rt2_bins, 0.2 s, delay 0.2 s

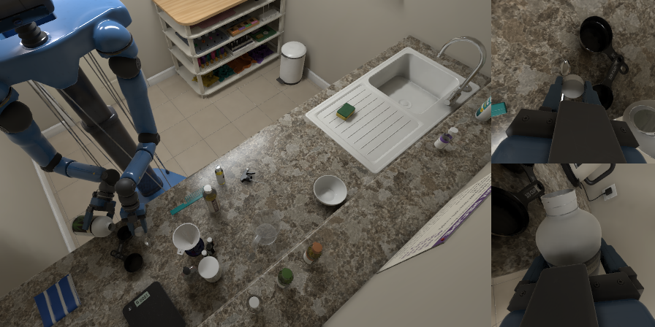R 383 -250 83, 59 -73 -35, -2 -45 89, 89. L 501 -110 61, 42 -29 -86, -40 -91 11, 41. Base. Camera 1105 77 1215, -43 28 -86, 60 80 -4

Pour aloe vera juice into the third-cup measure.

0 122 116 138 149 105 124 30 119 114 131 110 158 153 159 128 128 128
